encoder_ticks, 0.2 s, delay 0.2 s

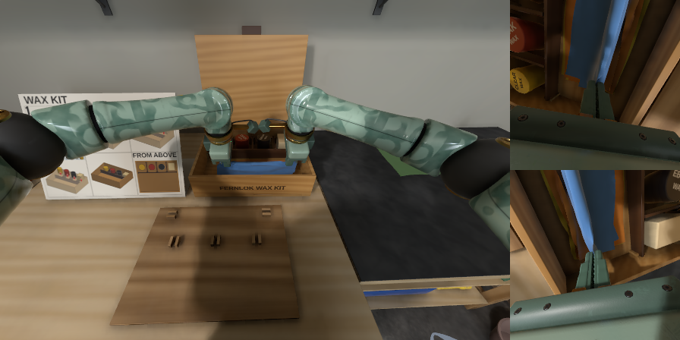R joints 101 23 -83 82 104 -104 1, 647 -105 86, 30 1 -95, 95 1 30, 2. L joints 110 20 -97 81 108 -93 0, 647 87 82, 30 0 -95, -95 -1 -30, 2. Torso joints 199. Base. Head 0 42. Camera 215 0 438, 74 0 -67, 0 -100 0
3203,2310,1105,2985,3226,869,2055,2,3300,2277,949,2964,3273,995,2049,2,199,0,0,2048,2049,2525

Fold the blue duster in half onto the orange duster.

3233,2278,1123,2907,3244,851,2011,0,3316,2251,970,2893,3287,979,2005,0,199,0,0,2048,2049,2525
